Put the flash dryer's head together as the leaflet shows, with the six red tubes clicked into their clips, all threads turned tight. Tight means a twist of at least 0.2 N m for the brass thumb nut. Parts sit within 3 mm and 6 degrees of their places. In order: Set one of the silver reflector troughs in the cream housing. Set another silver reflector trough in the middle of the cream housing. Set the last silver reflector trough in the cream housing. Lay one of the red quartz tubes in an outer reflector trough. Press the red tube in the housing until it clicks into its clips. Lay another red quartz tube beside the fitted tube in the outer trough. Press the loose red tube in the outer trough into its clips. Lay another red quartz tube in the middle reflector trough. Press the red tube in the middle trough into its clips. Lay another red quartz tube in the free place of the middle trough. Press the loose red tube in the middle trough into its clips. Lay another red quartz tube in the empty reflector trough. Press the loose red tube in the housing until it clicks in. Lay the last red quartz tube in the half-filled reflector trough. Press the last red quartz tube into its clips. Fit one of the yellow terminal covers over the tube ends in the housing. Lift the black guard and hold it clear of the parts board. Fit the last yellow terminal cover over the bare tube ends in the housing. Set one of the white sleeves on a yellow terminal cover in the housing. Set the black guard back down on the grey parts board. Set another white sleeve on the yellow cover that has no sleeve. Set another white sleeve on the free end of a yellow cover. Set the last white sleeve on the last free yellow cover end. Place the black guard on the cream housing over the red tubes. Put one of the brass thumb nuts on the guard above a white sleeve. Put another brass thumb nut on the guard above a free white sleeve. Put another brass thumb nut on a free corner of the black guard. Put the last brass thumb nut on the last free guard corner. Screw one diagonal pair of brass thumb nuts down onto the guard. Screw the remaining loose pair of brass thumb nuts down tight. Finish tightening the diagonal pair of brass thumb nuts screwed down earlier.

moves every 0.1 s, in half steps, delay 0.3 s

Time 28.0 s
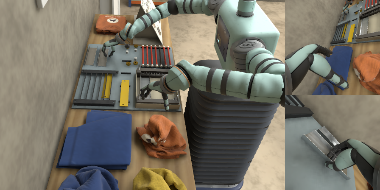C542 R458728595483599501401483501008t513528604i520550605m505548605e551663626 L516669432501600500577500436081t513510603i518411604m503410605e598612384

Rt500504500i500495500m500499499
Rt501506498i499498499m500496498
Rt502519491i498492496m499490494
Rt504530483i496487492m498484490
Rt505531481i496485492m497483489
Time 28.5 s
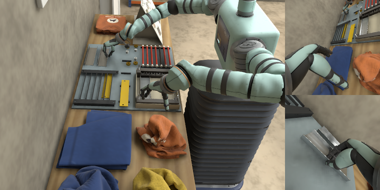C542 R458728595483599501401483501000t513531605i520544606m505544606e551663626 L516669432501600500577500436081t513510603i518411604m503410605e598612384

Rt504531482m497482489
hold
Rt505530482
Rm498482488
hold
